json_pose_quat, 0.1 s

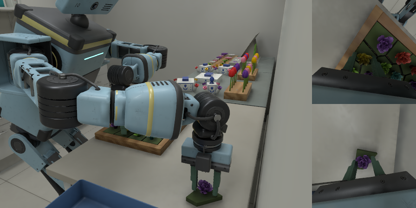R 620 -389 34, 0 -1 -100, 98 -21 0, 41. L 322 -120 47, -1 0 -100, -12 99 0, 43. Base. Camera 605 -857 432, -20 92 -35, 98 20 -4
{"right": {"position": [0.620, -0.389, 0.034], "rotation": [0.003, 0.778, 0.628, -0.005], "gripper": 0.041}, "left": {"position": [0.322, -0.120, 0.047], "rotation": [0.003, 0.058, -0.998, -0.001], "gripper": 0.043}, "base": [0.000, 0.000, 0.000]}

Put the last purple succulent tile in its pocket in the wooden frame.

{"right": {"rotation": [0.002, 0.778, 0.628, -0.004], "gripper": 0.036}, "left": {"position": [0.322, -0.120, 0.046], "gripper": 0.041}}
